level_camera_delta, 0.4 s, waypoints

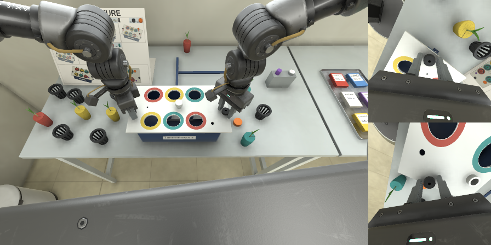R 147 485 320, 0 100 0, -65 0 76, 35. L -184 486 318, 0 100 -1, -44 0 90, 35. Base. Camera 1445, 0 87 49, 100 0 0

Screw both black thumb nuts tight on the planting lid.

R501500500500406500465 L500499500500407501465 B500500500
